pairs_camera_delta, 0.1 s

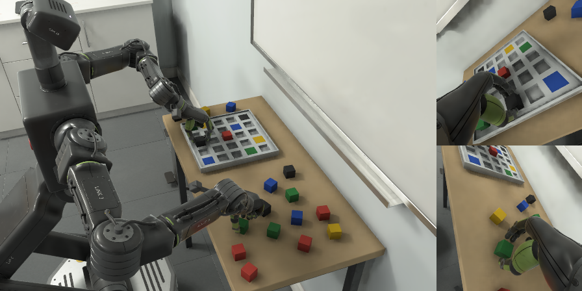R 65 209 1164, 3 80 61, 46 -55 70, 41, tips 15 19 124, 23 75 125, 6 75 125, -10 40 66, -22 39 60. L -65 -24 1466, 5 81 58, -95 23 -24, 25, tips 15 -28 124, 23 -68 125, 6 -68 125, -10 -43 56, -22 -41 51. Base. Camera 1669, -3 -79 -61

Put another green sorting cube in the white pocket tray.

R: position x=+0 y=+1 z=-1 grip=-7 thumb thumb_x=+0 thumb_y=+6 thumb_z=+0 index index_x=+0 index_y=-5 index_z=+0 middle middle_x=+0 middle_y=-5 middle_z=+0 ring ring_x=+0 ring_y=+0 ring_z=+0 little little_x=+1 little_y=+0 little_z=-1 | L: position x=+0 y=+0 z=+0 grip=-15 thumb thumb_x=+1 thumb_y=-14 thumb_z=-4 index index_x=-1 index_y=+8 index_z=-2 middle middle_x=+0 middle_y=+7 middle_z=-2 ring ring_x=+0 ring_y=+1 ring_z=+0 little little_x=+1 little_y=+1 little_z=+1 | base forward=+0 left=+0 turn_left=+0.0
